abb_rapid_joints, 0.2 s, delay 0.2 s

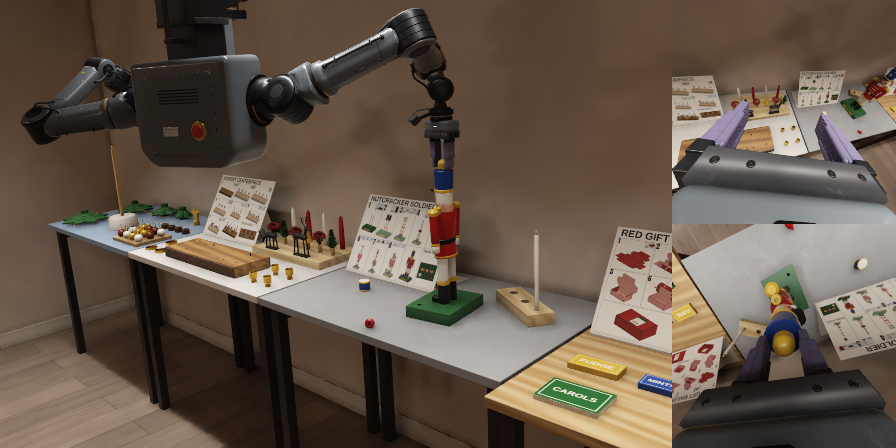R joints -25 117 15 104 -72 21 143, 417 -503 1233, 0 0 -100, 45 89 0, 41. L joints 112 115 -79 121 -61 34 -101, 385 452 1428, 69 -55 -48, -62 -78 0, 94. Torso joints 610. Base. Camera -1369 -1187 1532, 84 49 -23, 49 -87 -7
T_ROB_R: MoveAbsJ [-25.3,117.2,15.1,103.6,-71.6,20.6,143.1], vmax, fine, tool0;
T_ROB_R: g_MoveTo 40.9;
T_ROB_L: MoveAbsJ [111.6,114.7,-78.7,121.1,-61.1,34.3,-101.0], vmax, fine, tool0;
T_ROB_L: g_MoveTo 94.0;
Set_torso [610.2];
Set_base [0.0,0.0,0.0];

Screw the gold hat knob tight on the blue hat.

T_ROB_R: MoveAbsJ [-23.2,120.7,9.6,104.4,-66.4,23.0,95.9], vmax, fine, tool0;
